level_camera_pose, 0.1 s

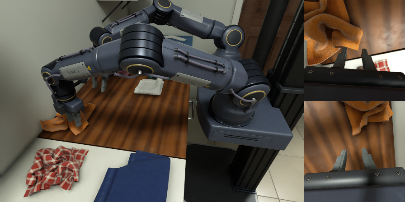R -248 441 691, -24 97 0, -89 -22 39, 35. L -313 484 519, -8 99 7, 84 10 -54, 34. Base. Camera 1349, -2 61 80, 100 3 0
R438610423476597500411478539035 L422621380492599507584510446034 B500500500

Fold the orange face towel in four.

R433616418474596500408475530035 L421623380
